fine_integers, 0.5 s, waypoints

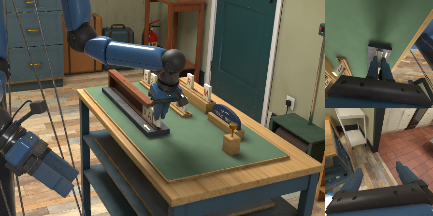R 402 -439 223, 80 12 -58, 34 -90 28, 94. L 387 244 93, -25 27 -93, -74 -67 0, 11. Base. Camera 793 -1176 720, -25 89 -38, 96 29 4
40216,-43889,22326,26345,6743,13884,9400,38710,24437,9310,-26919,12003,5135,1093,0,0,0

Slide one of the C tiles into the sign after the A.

40233,-43871,22324,26344,6744,13881,9400,38216,25167,8035,-26917,12008,5123,0,9,-18,-1
